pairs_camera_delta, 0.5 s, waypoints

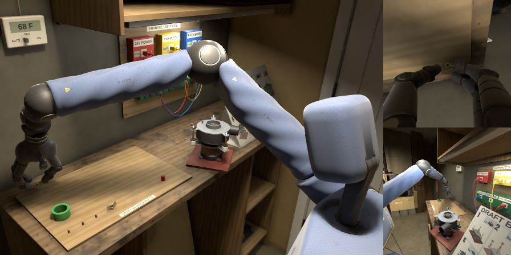R -492 166 1034, -28 76 59, -84 11 -54, 25, tips 0 -25 176, 15 26 179, -15 20 177. Base. Camera 654, 4 -91 -42

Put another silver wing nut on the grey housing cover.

position x=+116 y=-26 z=+18 rotation rx=-0.6 ry=+4.3 rz=+1.9 grip=-13 thumb thumb_x=+0 thumb_y=+2 thumb_z=+0 index index_x=+0 index_y=-4 index_z=-2 middle middle_x=+0 middle_y=+2 middle_z=+0 | base forward=+0 left=+0 turn_left=+0.0
